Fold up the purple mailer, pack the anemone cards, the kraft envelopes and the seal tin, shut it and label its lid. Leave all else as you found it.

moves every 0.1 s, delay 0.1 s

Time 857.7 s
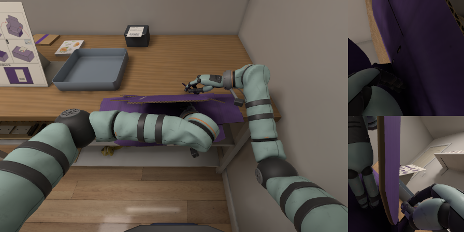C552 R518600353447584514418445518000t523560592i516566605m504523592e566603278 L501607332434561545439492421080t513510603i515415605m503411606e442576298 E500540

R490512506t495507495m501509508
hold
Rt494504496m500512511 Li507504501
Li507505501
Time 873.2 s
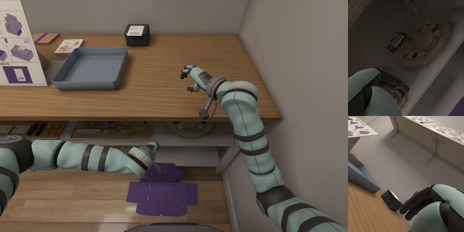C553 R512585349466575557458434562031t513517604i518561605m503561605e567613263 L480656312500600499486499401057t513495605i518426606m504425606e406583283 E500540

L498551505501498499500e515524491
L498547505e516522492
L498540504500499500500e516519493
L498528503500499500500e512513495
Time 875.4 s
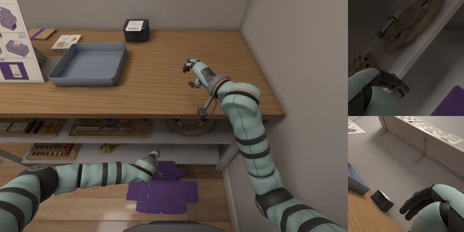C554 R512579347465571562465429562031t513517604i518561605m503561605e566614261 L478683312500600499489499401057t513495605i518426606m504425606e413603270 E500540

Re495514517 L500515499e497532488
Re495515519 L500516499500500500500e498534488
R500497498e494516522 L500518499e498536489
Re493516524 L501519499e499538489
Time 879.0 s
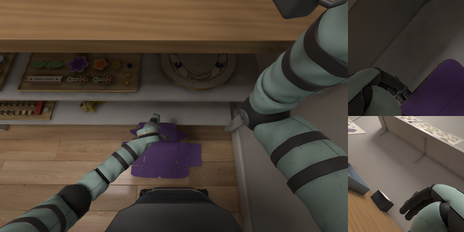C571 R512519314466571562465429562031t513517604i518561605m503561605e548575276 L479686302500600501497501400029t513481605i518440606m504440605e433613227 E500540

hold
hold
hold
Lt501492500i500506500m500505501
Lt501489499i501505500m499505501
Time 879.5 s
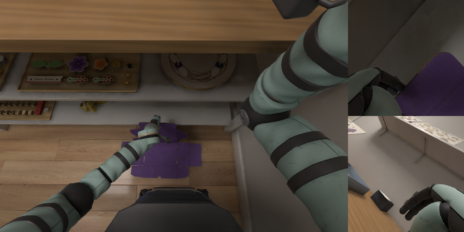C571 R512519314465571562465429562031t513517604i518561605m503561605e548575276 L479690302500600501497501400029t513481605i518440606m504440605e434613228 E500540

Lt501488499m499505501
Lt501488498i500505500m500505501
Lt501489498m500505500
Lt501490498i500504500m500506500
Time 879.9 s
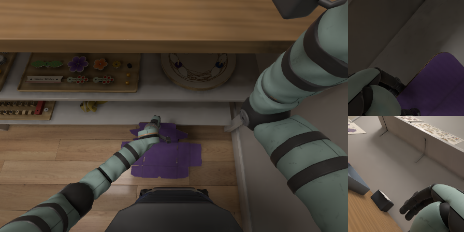C571 R512519314465571562465429562031t513517604i518561605m503561605e548575276 L479690302500600501497501400011t514469604i518445606m503445606e434612228 E500540

Li500505500m500506499
Lt501495499i500505500m500505499
Lt501493497i499505499m501508497
Lt501490496i499507498
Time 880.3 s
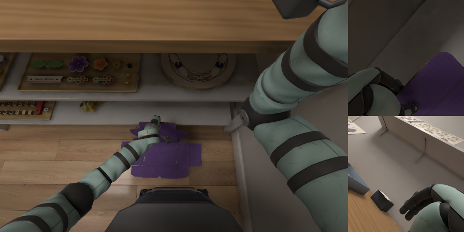C571 R512519314465571562465429562031t513517604i518561605m503561605e548575276 L479690302500600501497501400000t515462603i518450606m503450606e434613228 E500540

Lt501488494i499508498
Lt501485493
L500497499t501484491
L500491497t501483490
L500485496
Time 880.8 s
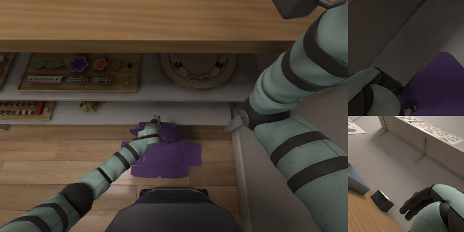C571 R512519314465571562465429562031t513517604i518561605m503561605e548575276 L479689301500600501497501400000t515461602i518451607m504451606e434613228 E500540

L500480494
L500477492
L501475487502499500500e491502486
L502473482503499500500e491502481
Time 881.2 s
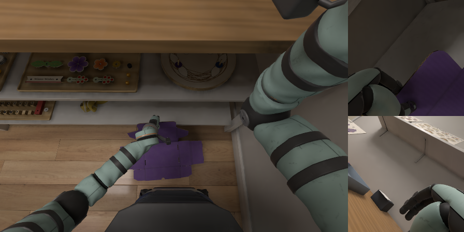C571 R512519314465571562465429562031t513517604i518561605m503561605e548575276 L479680299500600501497501400000t515460601i518450607m504451606e431613223 E500540

L502471479504500500500
L502471478504500500500
L503471478504500500500
L504470479504500501500
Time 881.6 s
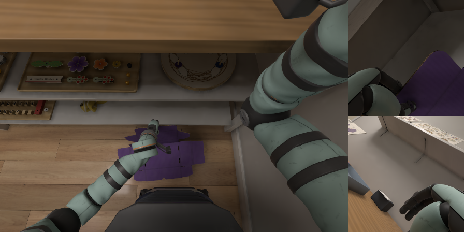C571 R512519314465571562465429562031t513517604i518561605m503561605e548575276 L480668290501600507498507400000t515460601i518450607m504451606e427614212 E500540

L504468480504500501500
L505466481504500500500e500499482
L506464484503499500500e502499486
L506463487503499500500
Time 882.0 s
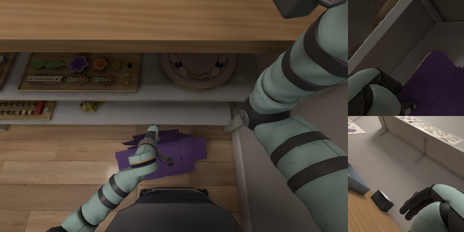C571 R512519314465571562465429562031t513517604i518561605m503561605e548575276 L482654281500599513498513401000t515460601i518450607m504452606e426614202 E500540

L507462489503500500500
L507461490503500500500e507501497
L507461491503500500500e505501504
L507461491503500500500e505502508
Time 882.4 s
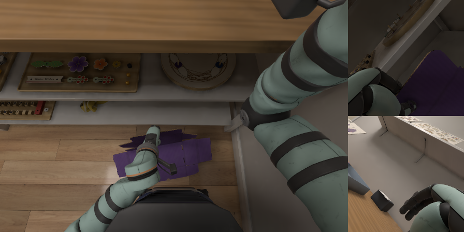C571 R512519314465571562465429562031t513517604i518561605m503561605e548576276 L484637277501598518498518402000t515460601i518450607m504452606e429614198 E500540

L507463491502499500500e507502509
L506468493502499501500e512502505
L504480496
hold
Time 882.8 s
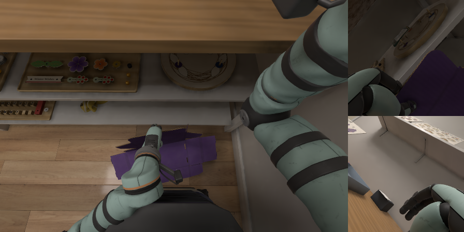C571 R512519314465571562465429562031t513517604i518561605m503561605e548576276 L487623274500598521499521402000t515460601i518450607m504452606e432614199 E500540

L500498499
hold
hold
R500499499 L500497499
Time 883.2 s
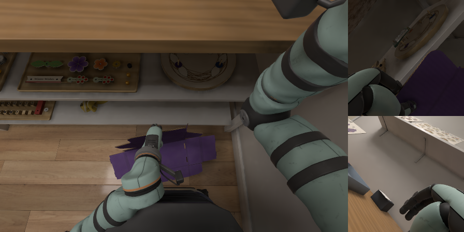C571 R512519314465571562465429562031t513517604i518561605m503561605e549576276 L487623274500598521499521402000t515460601i518450607m504452606e433614199 E500540

Re504503494 L500494500e499495502
Re506502489 L501491500e498491502
R500499498e508501486 L501488499e497487501
Re509502484 L500487499501500500500e497486500
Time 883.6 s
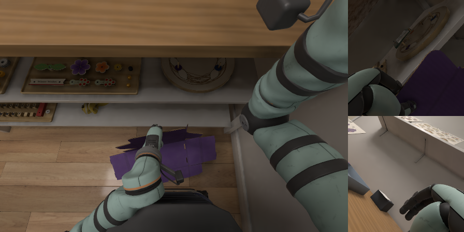C570 R512522315466571562465429562031t513517604i518561605m503561605e549578275 L487623275500598521499521402000t515460601i518450607m504452606e433615201 E500540

Re510500481 L500486500e497483500
Re511498478 L500484499e497480500
Re512497475 L500481499e497477500
Re513496473 L500480499e497475500
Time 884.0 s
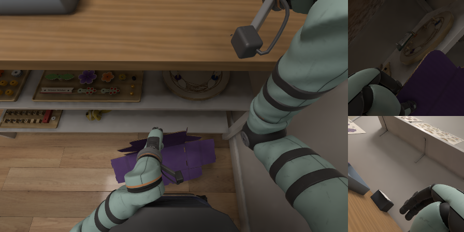C567 R512533321466571562465429562031t513517604i518561605m503561605e553589273 L487627281500597523499523403000t515460601i517450607m504452606e432619206 E500540

R501500499e513493471 L500479499e497474500
Re512492471 L500479500e497473500
Re511490471 L500478500e498473500
Re510488472 L500477499e498473499
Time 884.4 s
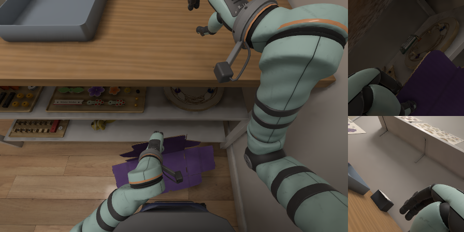C563 R512548329466571562465429562031t513517604i518561605m503561605e558600269 L487633290500597523499523403000t515460601i517450607m504452606e431622214 E500540

Re510486473 L500477499e498473499
Re509485474 L500478499e498473500
Re508484476 L500478499e498473500
R500499499e508483477 L500479499e498474500
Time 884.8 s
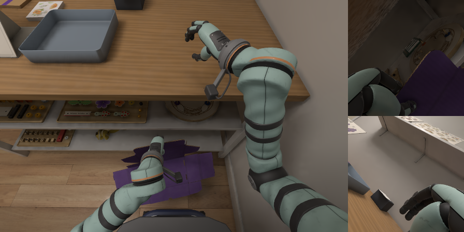C559 R512562337466571562465429562031t513517604i518561605m503561605e562608265 L487637297500597522499522403000t515460601i517450607m504452606e431624221 E500540

Re507482478 L500479499e498474500
R500498499e506482479 L500481499e498474500
Re505481481 L500482499e497474500
Re504483484 L500484499e498478500
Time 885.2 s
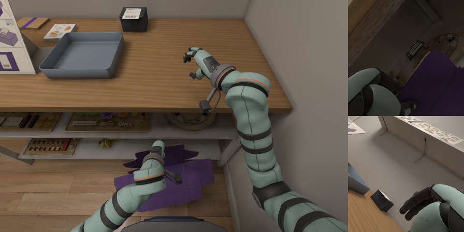C555 R512575344465571562465429562031t513517604i518561605m503561605e565614263 L488642305500597522499522403000t515460601i518450607m504452606e430626228 E500540

Re504486488 L500486499e499483500
R500498499e503489492 L500488499499500499500e500487500
Re502491494 L500490500e500489501
L500492500e500492501
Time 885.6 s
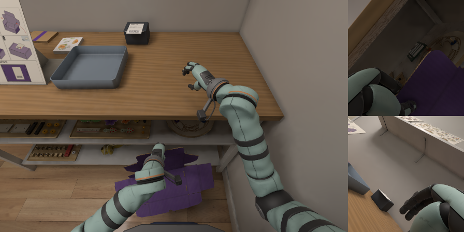C553 R513583349465571562465429562031t513517604i518561605m503561605e567616261 L488645309501598522499522402000t515460601i518450607m504452606e429625232 E500540

R500497498 Le500495501
hold
hold
hold
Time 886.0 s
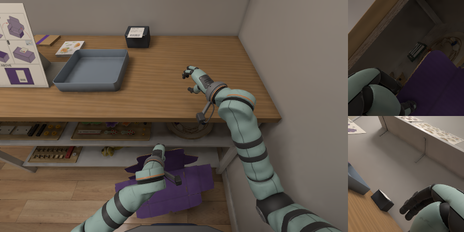C552 R513585350465571562465429562031t513517604i518561605m503561605e567616260 L488647310501598521499521402000t515460601i518450607m504452606e429625234 E500540

L500497499e492497511
Le477490531
Le469482546
L500497500e471476550
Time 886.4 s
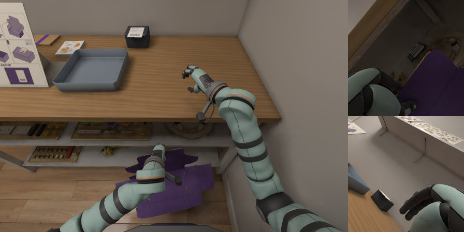C552 R513585350465571562465429562031t513517604i518561605m503561605e567616261 L488646310501598522499522402000t515460601i518450607m504452606e425623240 E500540

L500497500e477471551
Le482466552
Le487463551
R500498499 L500497500499501500500e494460550
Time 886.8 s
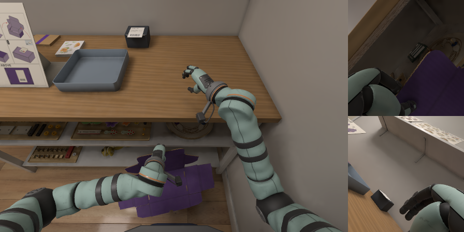C552 R513585350465571562465429562031t513517604i518561605m503561605e567616260 L488646310501598522499522402000t515460601i518450607m504452606e414611261 E500540

Le500457548
L499497500e503467534
Le503484515
hold
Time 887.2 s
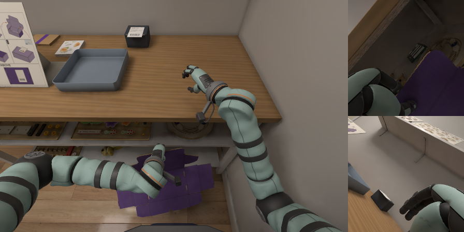C552 R512585350465571562465429562031t513517604i518561605m503561605e567616260 L488646310501598522499522402000t515460601i518450607m504452606e413595279 E500540

hold
hold
R515495498500505500500e511498500 L501484497497502501500
R529491497501511500500e515499497 L502470495494505501500
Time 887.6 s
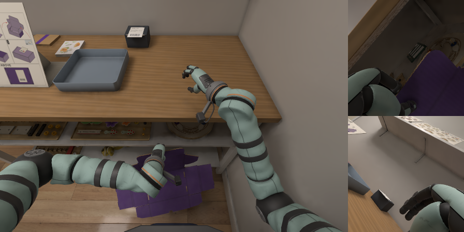C552 R513585350465571562465429562031t513517604i518561605m503561605e567616260 L488646310501598521499521402000t515460601i518450607m504452606e414595280 E500540

R539488496501514500500 L503463494493506501500
R543487495501515500500 L503461493492507501500e496479513
R544487496501516500500 L503460493491507501500e498476514
R545488496501517500500 L503460494492507502500e499475514
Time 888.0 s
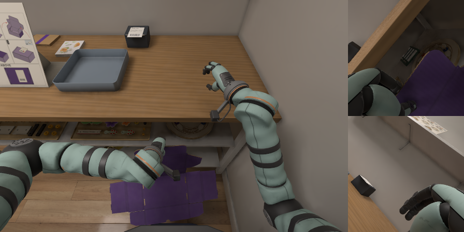C552 R531580348479570569480428567031t513517604i518561605m503561605e572616258 L489630307501600510488510401000t515460601i517449607m504452606e411587284 E500540

R545487496501517500500 L503459494492506502500e500474514
R544487496501517500500 L502458494493505501500e501472515
R540489497501515500500 L501456495495504501500e501468514
R533491497501513500500 L501454497496503501500e502464514
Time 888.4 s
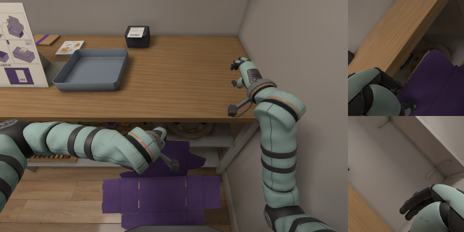C552 R551575347496569573497427569031t513517604i518561605m503561605e572617255 L490612304499600499480499402000t515460601i517449607m504452606e411576290 E500540

R519493497 L500452497
R506497498500503500500 L499452497
L499451498499500500500
L498451499t497498500
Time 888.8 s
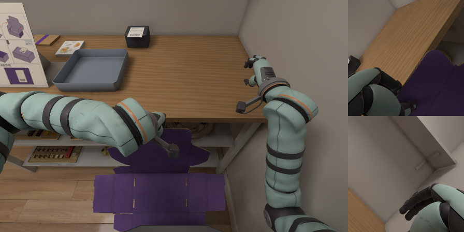C552 R558574347503568573503427568031t513517604i518561605m503561605e572618255 L489592303499600497478497403000t515460601i517449607m504452606e412559295 E500540

L498451498500500500500t497496499e499462501
L497451498501500500500t497493498
L495452498502500499500t497492498
L493452498503500499500t497490497
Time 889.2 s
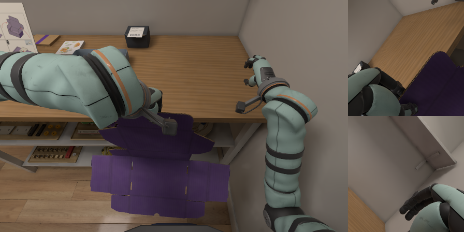C552 R558574347503568573503427568031t513517604i518561605m503561605e571618255 L488574303499600498477497403000t514464603i517452606m504454605e411541296 E500540

L492453498504499499500t497487495i500506498e493471491
L491453498505499499500e492475490
L490453498505500499500e490476488
R500498499e500499501 L490453499505500499500e492477487
